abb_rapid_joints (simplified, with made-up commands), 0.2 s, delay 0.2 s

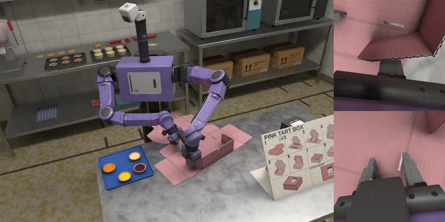R joints 60 -5 94 84 -116 -71 46, 409 252 861, 25 53 -81, 90 -43 0, 50. L joints 109 45 48 86 -45 -77 4, 538 284 872, -7 -6 -100, 73 67 -10, 0. Torso joints 751. Base. Camera 1534 337 1838, -83 -13 -54, -11 99 -7
T_ROB_R: MoveAbsJ [59.7,-5.3,94.2,84.2,-116.4,-71.0,46.1], v10, fine, tool0;
T_ROB_R: g_MoveTo 49.9;
T_ROB_L: MoveAbsJ [109.3,45.0,47.6,86.4,-45.2,-77.0,3.9], v10, fine, tool0;
T_ROB_L: g_MoveTo 0.0;
Set_torso [750.5];
Set_base [0.0,0.0,0.0];

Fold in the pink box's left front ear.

T_ROB_R: MoveAbsJ [59.1,-6.1,93.6,81.8,-116.5,-70.3,45.3], v50, fine, tool0;
T_ROB_R: g_MoveTo 50.0;
T_ROB_L: MoveAbsJ [116.1,54.7,42.6,100.7,-57.6,-74.6,10.5], v300, fine, tool0;
Set_torso [749.5];
